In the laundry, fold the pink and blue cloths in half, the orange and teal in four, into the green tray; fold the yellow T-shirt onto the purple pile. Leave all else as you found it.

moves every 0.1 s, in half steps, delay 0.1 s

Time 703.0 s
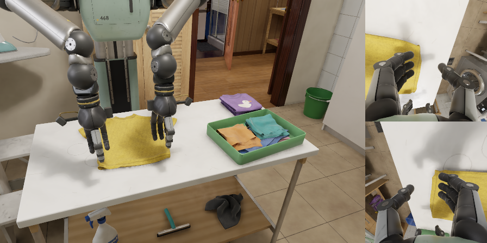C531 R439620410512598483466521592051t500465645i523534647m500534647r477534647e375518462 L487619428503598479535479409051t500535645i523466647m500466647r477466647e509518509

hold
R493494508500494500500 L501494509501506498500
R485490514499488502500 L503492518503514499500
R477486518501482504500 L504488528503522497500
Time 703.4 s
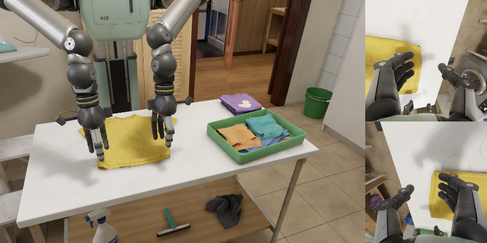C531 R439619410512598483465520591051t500465645i523534647m500534647r477534647e374518462 L487619429503598479533479408051t500535645i523466647m500466647r477466647e509517509

R474484523502476507500 L506486535504530495500
R471482524500474506500 L503488537506532495500
R471484526500474506500 L503488537506532495500
R469484524502474507500 L503490537506532495500
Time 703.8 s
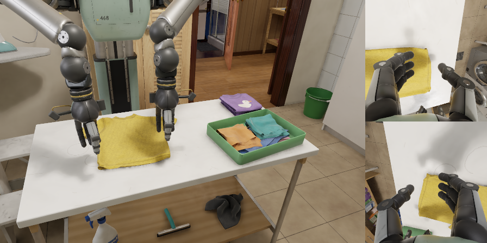C531 R433616415511598485449519584051t500465645i523534647m500534647r477534647e369513463 L488617435502598482513482403051t500535645i523466647m500466647r477466647e513512512

R471486524502474507500e479498502 L504490535506532495500
R471486524502474507500 L506492535506532495500e514496509
R471486526502474507500i500499500m500499500r500499500 L503492537506532495500m500501500e520502510
R473486525500474506500 L503494537504532495500
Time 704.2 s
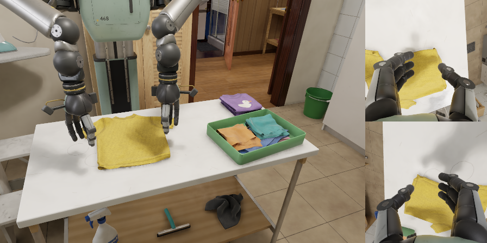C531 R426613420509599488431514570051t500465645i523534647m500534647r477534647e363511463 L489615444501599486485486402051t500535645i523466647m500466647r477466647e517509515

R473488525500474506500 L504496535504532495500
R471490526502474507500 L502496534506532495500
R471492526502474507500e484494503 L502496534506532495500
R473494525502474507500e481508500 L502496534506532495500e508494507
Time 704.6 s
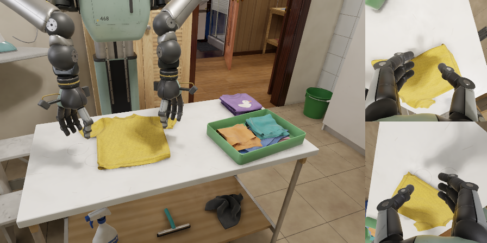C531 R420611426506599490417510555051t500465645i523533647m500533647r477533647e358507465 L490614451502599489461491408051t500535645i523466647m500467647r477466647e520506517

R475494526502474507500t500501500 L502498534506530495500t500499500i500501500r500501500e513504506
R473498527503474505500 L502500534503532497500e515504507
R475498526501476503500 L504500535503532497500
R474498528501476503500 L504500535503532499500
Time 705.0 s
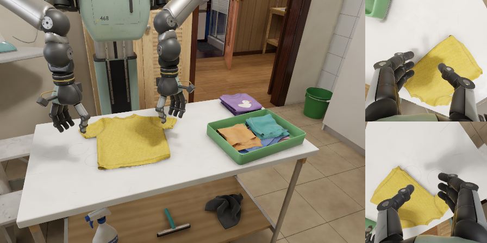C531 R414611431504600492407506537050t500465645i523533647m500533647r477533647e352506466 L490614458503600492439495421050t500535645i523467647m500467647r477467647e523505519

R473498527501476503500 L502502534503532499500
R473498525501476503500e473508504 L502504534504532499500e514504509
R475498526504476501500e472518504 L502504532504532501500e520514510
R474498528504476501500e473512504 L502506534502532501500e516512509
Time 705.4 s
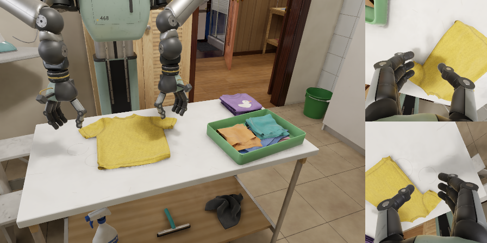C531 R408611436503600494402504519050t500465645i523533647m500533647r477533647e346506467 L491615466502600494422497438050t500534645i523467647m500467647r477467647e526503522

R475498526501476503500 L502508534503532499500
R474498528501476503500 L502508534503534499500
R474498528501476503500 L500510532503532499500
R474498528501476503500 L500512532503532499500
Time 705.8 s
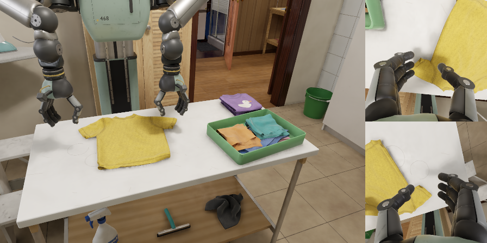C531 R402611442503600496400503501050t500465645i523533647m500533647r477533647e339507469 L491617473501600496408499460050t500534645i523467647m500467647r477467647e530504525

R474498528503476503500 L502512532504532501500i500501500m500501500r500501500e511508506
R476498528504474501500i500499500m500499500r500499500 L502514534504532501500e513510506
R476498528504476501500e477508507 L500516534503532499500e508510502
R476498528501476503500e475518507 L500516532503534499500e510516503
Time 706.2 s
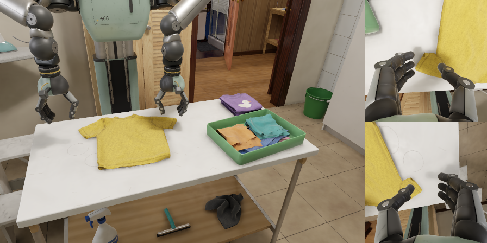C531 R397611448502600498402501482050t500465645i523533647m500533647r477533647e334506471 L491620480500600498401500483049t500534645i523468647m500467647r477468647e532504526

R477498526501476503500 L499516531503532499500e515524505
R481498521501480503500 L500514525502524501500
R486498517502486501500 L502510520502518501500
L501504511500510500500
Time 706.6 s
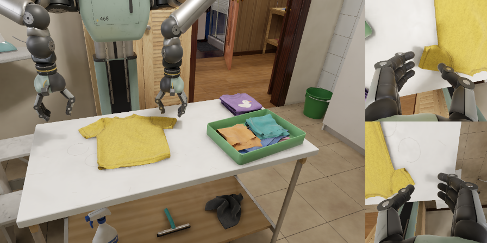C531 R392611452500600499406500466049t500465645i523532647m500532647r477532647e329508473 L491623485500600500400500505049t500534645i523468647m500468647r477468647e535508527

hold
hold
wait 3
L501500503
hold
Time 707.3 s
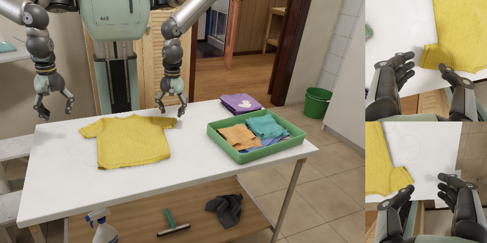C531 R391611453501600500406501465049t500465645i523532647m500532647r477532647e328509474 L491624486500600500400500507049t500534645i523468647m500468647r477468647e535508527

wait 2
L501512503500504500500t500499500
L504524501500506500500
L504528501500508500500e502532492
L504528501500508500500t500499500e508540496
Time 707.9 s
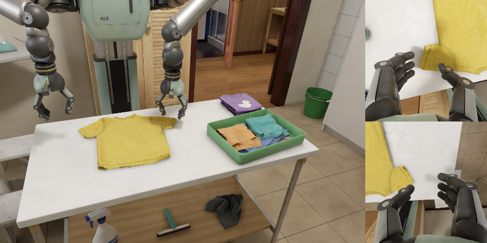C531 R391611453501600500406501465049t500465645i523532647m500532647r477532647e328509474 L491627486500600500400500510049t500534645i523468647m500468647r477468647e535510527

L505530504500508500500i500501500m500501500r500501500e502532494
L505526504500506500500e498526493
L501514503500504500500e497512495
Le499506497
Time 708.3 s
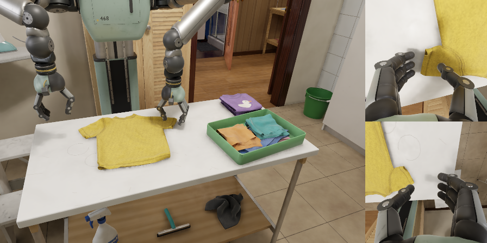C531 R392611453501600500406501465049t500465645i523532647m500532647r477532647e328508474 L492633486500600500401500516048t500533645i523468647m500468647r477468647e536516526

hold
hold
L501504503
L501508503
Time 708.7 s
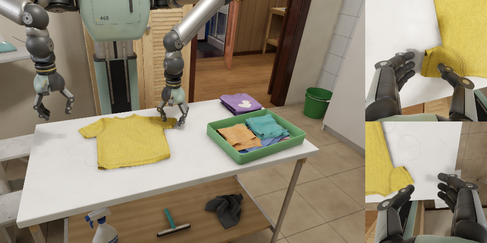C531 R391611453501600500406501465049t500465645i523532647m500532647r477532647e328508474 L492634486500600500401500516048t500533645i523468647m500468647r477468647e536517526

L499508502
L499506502
L499508502
L501508503
